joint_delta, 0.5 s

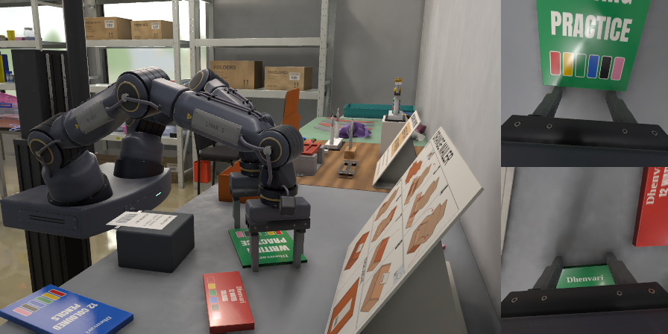R joints 6 64 -14 38 -7 76 50, 657 -336 832, -1 2 -100, -87 -49 0, 70. L joints -30 79 17 39 -34 77 -13, 559 -159 832, 1 -1 -100, -87 -49 0, 70. Torso joints 456. Base. Camera 837 -1050 1195, -30 92 -24, 95 31 1

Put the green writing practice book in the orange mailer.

R489480500481502544501500 L488479502485506528497501
